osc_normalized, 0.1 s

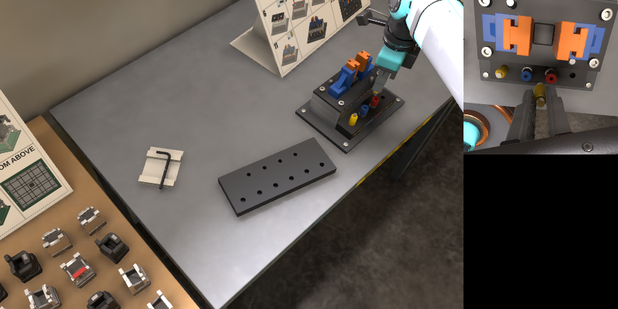R 533 -512 128, 0 0 -100, 12 -99 0, 14. Camera 428 200 823, 32 -44 -84, -81 -59 0

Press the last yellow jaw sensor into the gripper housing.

[-0.012, -0.068, -0.059, -0.004, 0.001, 0.003, 1.00]
